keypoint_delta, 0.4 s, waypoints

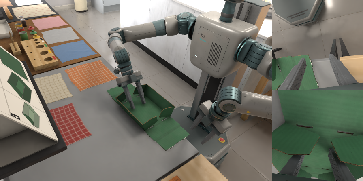R 42 749 799, 35 81 -47, 80 0 60, 60. L 302 712 580, -13 97 20, 50 24 -83, 63. Base. Camera 1549, 3 64 77, 100 -4 0

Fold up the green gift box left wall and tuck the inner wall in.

R501510499495502500502501505 L506539492504500507489498496 B500500500
